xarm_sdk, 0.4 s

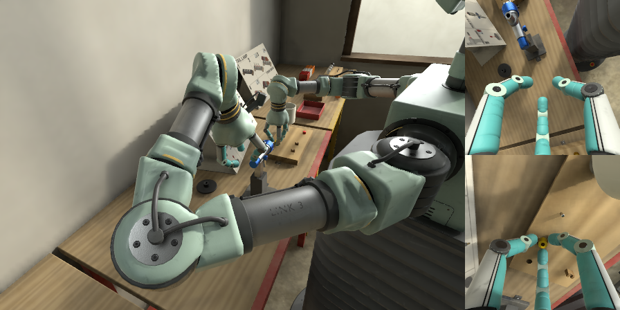R 563 -198 41, 0 0 -100, -96 -27 0, 21, tips 0 -18 147, 16 10 146, -16 10 147. L 361 235 283, 10 -38 -92, -93 -36 5, 35, tips 0 26 147, 22 -13 147, -22 -12 147. Base. Camera 4 616 644, 59 -57 -57, -72 -69 -6
right.set_servo_cartesian([562.9, -197.7, 40.7, -179.8, 0.0, -74.2])
right.set_gripper_position(125)
right.move_thumb(0.0, -17.8, 146.6)
right.move_index(16.3, 9.5, 146.4)
right.move_middle(-16.2, 9.6, 146.5)
left.set_servo_cartesian([360.9, 235.2, 282.9, 176.7, -22.8, -67.5])
left.set_gripper_position(212)
left.move_thumb(0.0, 26.2, 146.6)
left.move_index(22.0, -12.9, 146.6)
left.move_middle(-22.1, -12.4, 146.6)
base.move(0.0, 0.0, 0.0)

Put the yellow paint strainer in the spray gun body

right.set_servo_cartesian([562.9, -198.5, 38.8, -180.0, -0.1, -74.2])
right.set_gripper_position(29)
right.move_thumb(0.0, -9.6, 143.5)
right.move_index(7.5, 3.9, 142.9)
right.move_middle(-7.4, 3.6, 142.9)
left.set_servo_cartesian([361.3, 234.9, 282.9, 176.8, -22.8, -67.5])
left.set_gripper_position(210)
left.move_thumb(0.0, 25.9, 146.6)
left.move_index(22.1, -12.8, 146.5)
left.move_middle(-22.2, -12.1, 146.7)
